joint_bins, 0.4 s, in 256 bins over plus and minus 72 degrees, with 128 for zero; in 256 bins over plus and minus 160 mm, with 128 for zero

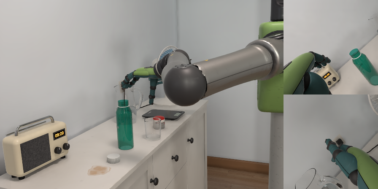R joints 39 57 -39 79 27 -13 117, 733 -428 234, 74 62 -26, 65 -76 4, 0, tips 65 96 80, 23 80 105, 4 85 111, -13 78 105, -31 68 91. L joints 75 61 -78 135 26 -64 71, 521 153 276, 44 -12 -89, -86 22 -46, 96, tips 15 12 123, 21 -106 124, 4 -106 125, -13 -107 122, -28 -104 102. Camera 18 1201 499, 42 -89 -19, -91 -42 -5

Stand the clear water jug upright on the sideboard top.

114 105 153 109 115 150 128 0 128 128 128 128 128 128 128 128 128 128 128 128 128 128 128 128 128 128 128 128 128 128 255 128 128 128 128 128 128 128 128 128 128 128 128 128 128 128
